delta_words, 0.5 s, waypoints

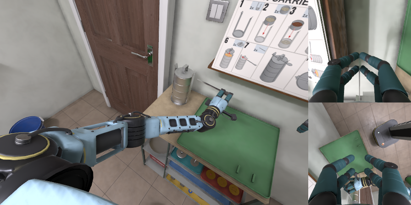R 398 305 188, 0 100 0, -86 0 -51, 22, tips 19 -19 131, 19 19 131, -19 19 131, -19 -19 131. L 348 475 495, 67 0 75, -2 100 2, 0, tips 19 7 130, 19 -8 131, -19 -8 131, -19 7 131. Base. Head 31 47. Camera 1487, 0 73 68, 100 0 0

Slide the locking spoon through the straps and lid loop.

R away 1 open 1t500500500m500501500r500500500 L left 2 down 1 away 38 tipnear 1 ccw 1 tipright 1 open 1t500494497i500510495m500509496r500489495 B500500500
